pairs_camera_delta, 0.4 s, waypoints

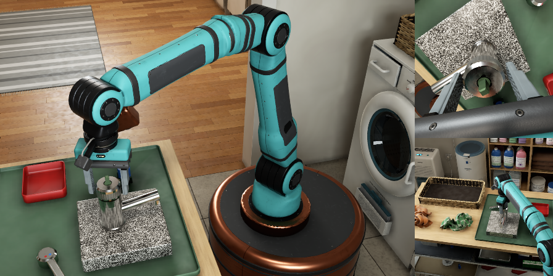R -221 111 1087, -1 82 57, -100 -2 2, 65. Camera 1712, 1 -82 -57

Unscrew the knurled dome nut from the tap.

position x=+0 y=+0 z=+0 rotation rx=+0.1 ry=+18.4 rz=+12.5 grip=-39
